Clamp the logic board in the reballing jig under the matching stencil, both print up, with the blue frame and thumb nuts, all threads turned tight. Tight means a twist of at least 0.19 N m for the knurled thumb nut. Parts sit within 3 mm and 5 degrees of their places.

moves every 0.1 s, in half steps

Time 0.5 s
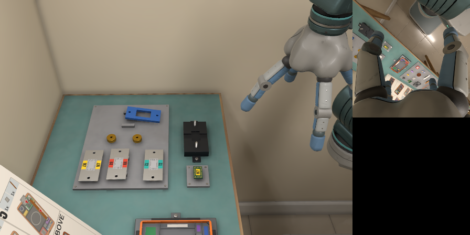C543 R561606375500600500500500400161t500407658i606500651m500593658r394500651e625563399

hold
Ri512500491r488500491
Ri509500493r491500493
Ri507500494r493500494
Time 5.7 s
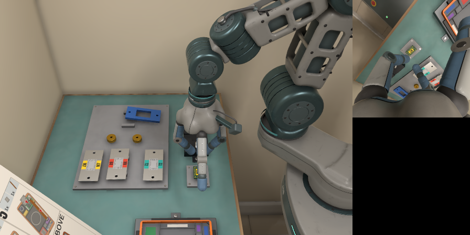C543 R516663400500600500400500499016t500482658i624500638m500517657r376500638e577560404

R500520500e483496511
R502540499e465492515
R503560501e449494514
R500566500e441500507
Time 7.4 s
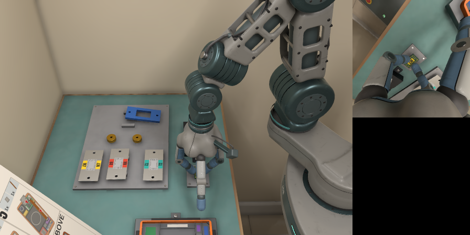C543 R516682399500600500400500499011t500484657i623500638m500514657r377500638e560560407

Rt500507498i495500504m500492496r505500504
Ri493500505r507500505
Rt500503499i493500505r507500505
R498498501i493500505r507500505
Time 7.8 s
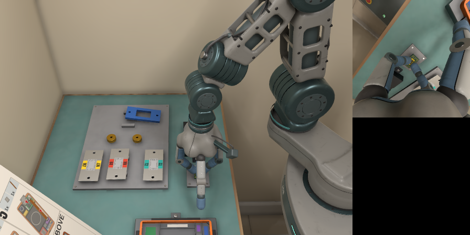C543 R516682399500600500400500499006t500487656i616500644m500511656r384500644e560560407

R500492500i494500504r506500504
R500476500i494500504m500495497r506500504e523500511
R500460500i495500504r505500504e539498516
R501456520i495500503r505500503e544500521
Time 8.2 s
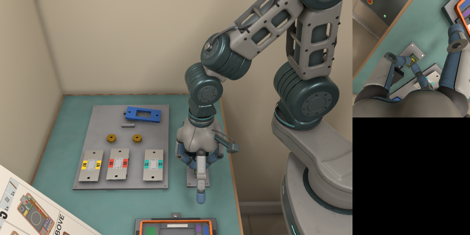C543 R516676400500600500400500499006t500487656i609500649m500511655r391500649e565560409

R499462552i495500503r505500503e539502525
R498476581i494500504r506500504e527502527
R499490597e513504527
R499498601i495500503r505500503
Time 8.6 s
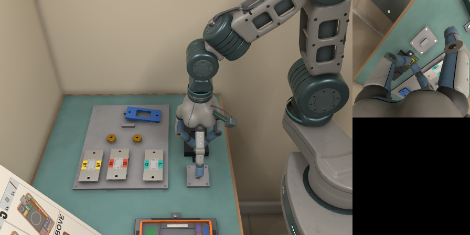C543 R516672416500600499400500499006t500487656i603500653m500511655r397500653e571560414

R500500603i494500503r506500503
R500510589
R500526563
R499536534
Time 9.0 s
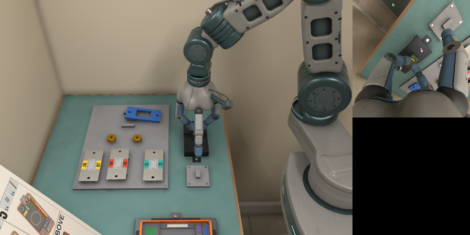C543 R516675433500600499400500499006t500487656i598500655m500511655r401500655e569562420

R499538512
R499528503
R500514500
hold
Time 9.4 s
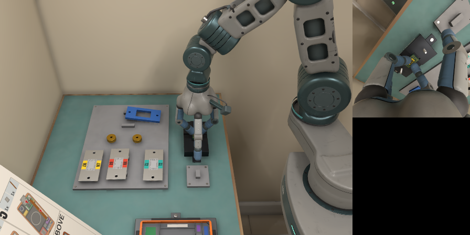C543 R516680434500600500400500499006t500487656i598500655m500511655r402500655e565563421

hold
hold
R498500496500502500500
R497500495
R497504495
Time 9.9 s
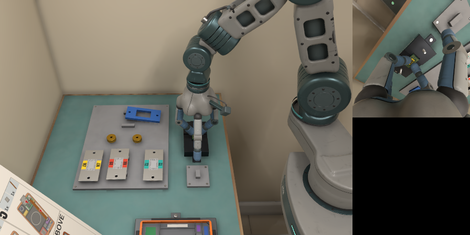C543 R516680433500600500400500500006t500487656i598500655m500511655r402500655e564563421

R499506498
R502508499
R502508499
R500506500
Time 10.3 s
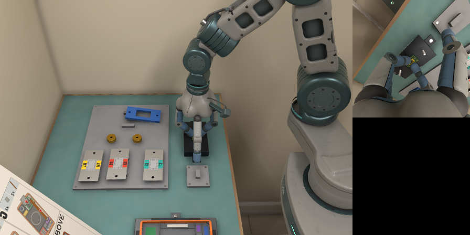C543 R516682433500600500400500500006t500487656i598500655m500511656r402500655e563563421

Ri499500501r501500501
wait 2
Rt500501499i502500499m500497498r498500499
Rt500493501i513500493m500506501r487500493
Rt500485502i519500488m500516502r481500488
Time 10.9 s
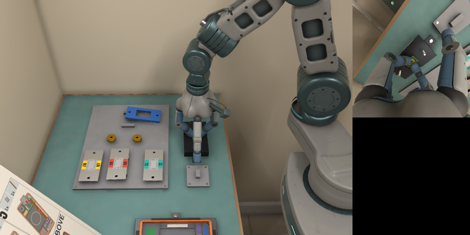C543 R516682433500600500400500500007t500486655i601500654m500512655r399500654e563563421

Rt500482502i517500489m500520502r483500489
Rt500487501i514500490r486500490
Rt500494500i510500491r489500491
Rt500499500r493500494
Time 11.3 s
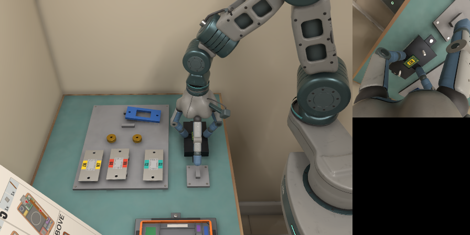C543 R516682433500600500400500500044t500468657i621500641m500531657r379500641e563564421

hold
hold
hold
R500490500
R500476500
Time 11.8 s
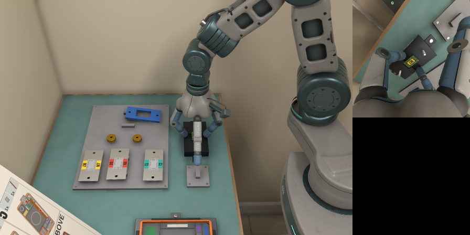C543 R516681433500600500400500500044t500469657i624500638m500532657r376500638e564563421

R488458495
R470448488
R442454477
R418476469
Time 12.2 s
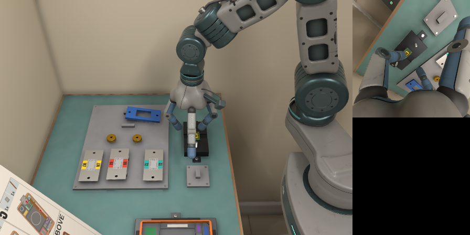C543 R510672431499600500400499500044t500469657i624500638m500532657r376500638e565562419

R404494463
R398500461
R398498461
R398498461
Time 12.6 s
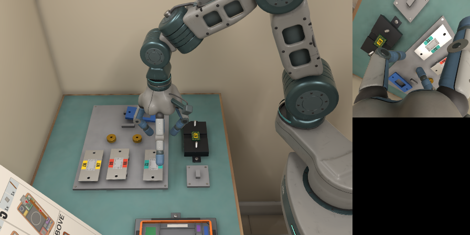C543 R489671423500600500400500500044t500469657i624500638m500532657r376500638e548566416

R399498463
R401498462e423534480
R401498462e425538479
R401498462
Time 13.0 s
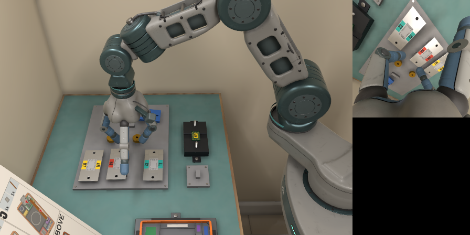C543 R471671417501600500400501500044t500469657i624500638m500532657r376500638e532572412

R399498463
R401500462
R415504468
R439512477
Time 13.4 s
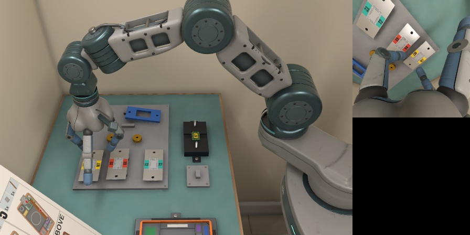C543 R448671408501600500400501500044t500469657i624500638m500532657r376500638e516581406

R464512486
hold
hold
hold
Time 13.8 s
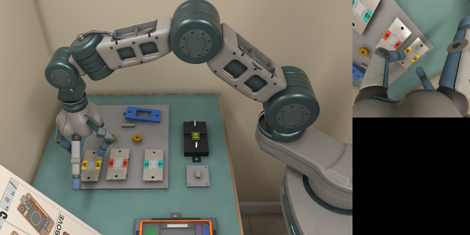C543 R444672407500600500400500500044t500469657i624500638m500532657r376500638e512584404

R500500500500500500500
hold
hold
R502518499
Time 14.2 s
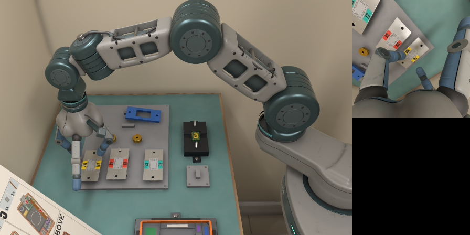C543 R444672407500600500400500500044t500469657i624500638m500532657r376500638e512584404

R501536497
R501544497
R502540499
R500530500
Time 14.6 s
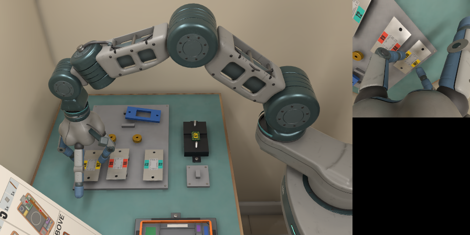C543 R444680406500600500400500500044t500469657i624500638m500532657r376500638e510587404

R500520500
hold
hold
hold
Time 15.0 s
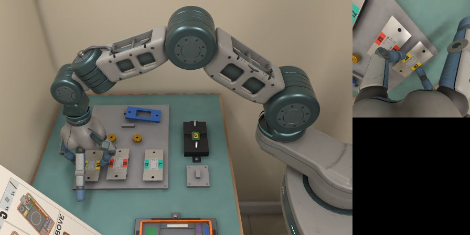C543 R444683406500600500400500500044t500469657i624500638m500532657r376500638e509588404

Rt500511500m500489500
Rt500512500
Rt500507500m500492500
Rt500503498i499500501m500495498r501500501
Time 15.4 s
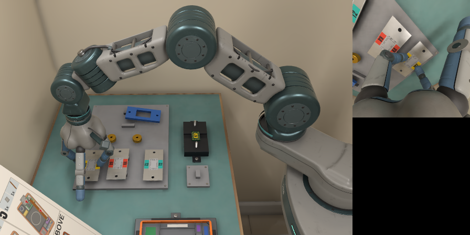C543 R444682406500600500400500500031t500476658i624500638m500526658r376500638e510587404

Rt500505496i496500504m500491495r504500504
R500504500i493500506r507500506
R500500500i493500506r507500506
R500492500i493500505r507500505
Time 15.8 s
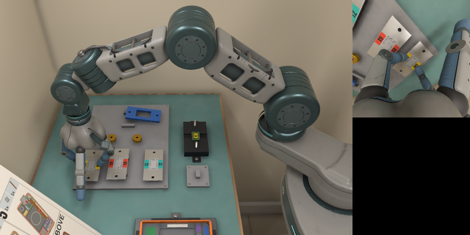C543 R444682406500600500400500500032t500475657i618500643m500526657r382500643e510588404

R500478500i493500505r507500505
R500458500i493500505r507500505
R517452507i493500505r507500505
R545458518i493500505r507500505
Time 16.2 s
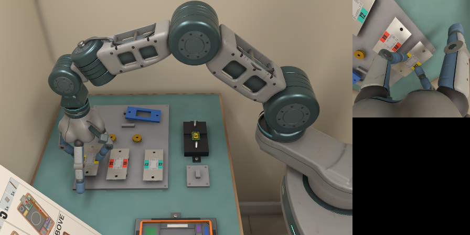C543 R445676407500600500400500500032t500475657i610500649m500526657r390500649e512584404

R574472528i494500504r507500504e565458528
R589486536i497500502r503500502
R596496537i500500499
R596500537i501500499r502500501
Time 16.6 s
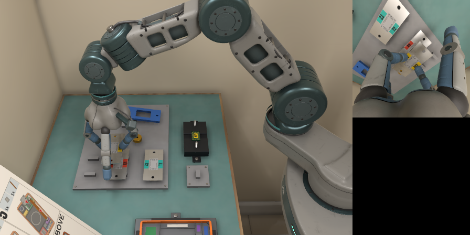C543 R462672413499600500400499500032t500475657i605500653m500526657r395500653e527575410

R598500536i499500500r501500500
R599498538i495500502
R597498539i495500503r502500501
R597500539i495500503r504500502
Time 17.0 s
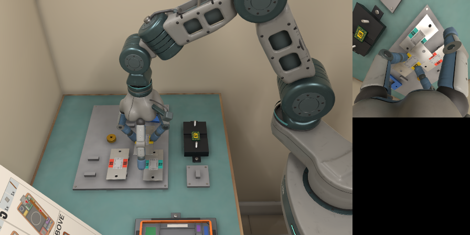C543 R482672421499600500400499500032t500475657i602500654m500526657r397500653e543568415

R597500539i495500502
R596498537i498500501
R596498537
R596500537i499500500r502500501
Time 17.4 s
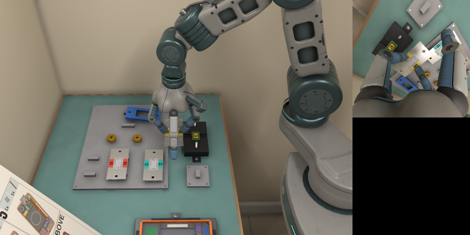C543 R503672428499600500400499500032t500475657i598500656m500526657r400500655e560563418

R582508531
R557520521
R530522512
hold
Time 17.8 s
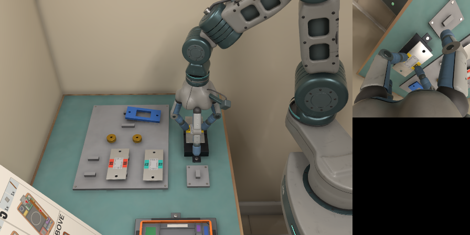C543 R516675433500600500400500500032t500475657i597500656m500526657r402500656e568561419

hold
hold
hold
R500502500
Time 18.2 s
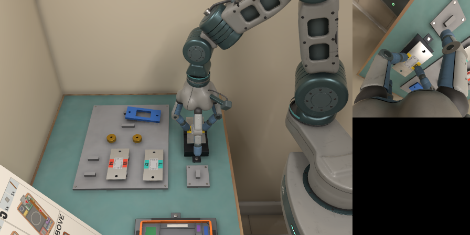C543 R516675433500600500400500500032t500475657i597500656m500526657r402500656e568561419

R500506500
R500508500
R500510500
R500514500
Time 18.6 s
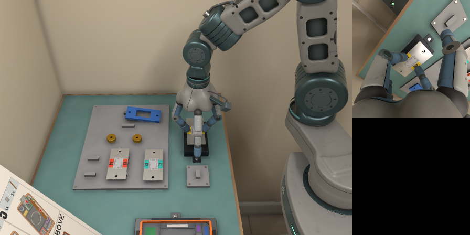C543 R516677433500600500400500500032t500475657i597500656m500526657r402500656e567562420

R500518500
R500522500
R502522499e490510507
R502514499
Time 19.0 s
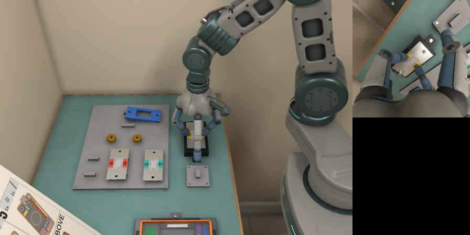C543 R516681433500600500400500500032t500475657i597500656m500526657r402500656e564563421

hold
hold
R500498500
R500490500
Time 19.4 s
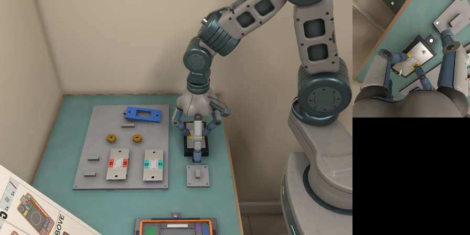C543 R516681433500600500400500500032t500475657i597500656m500526657r402500656e564563421

R500482500
R500478500
R500478500
R500482500
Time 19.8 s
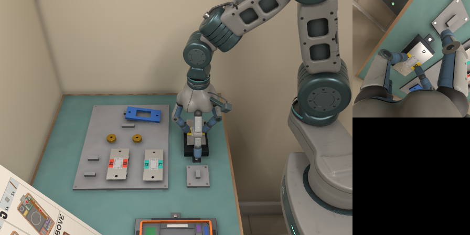C543 R516677433500600500400500500032t500475657i597500656m500526657r402500656e567562420

R500488500
hold
hold
hold
R499502498
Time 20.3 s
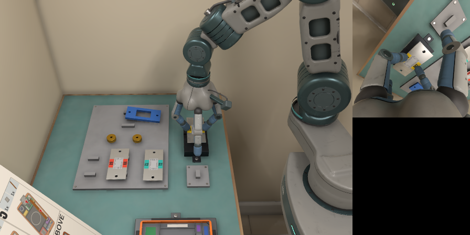C543 R516675433500600500400500500032t500475657i597500656m500526657r402500656e568562420

R501506497
R501508497
R500510500
R500514500
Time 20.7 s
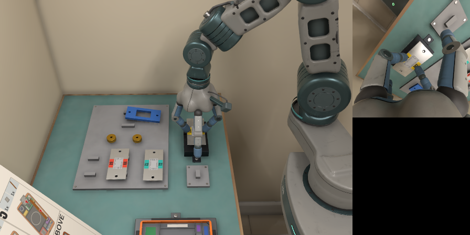C543 R516677433500600500400500500032t500475657i597500656m500526657r402500656e567562420

R500518500
R500520500
R500522500
R500516500
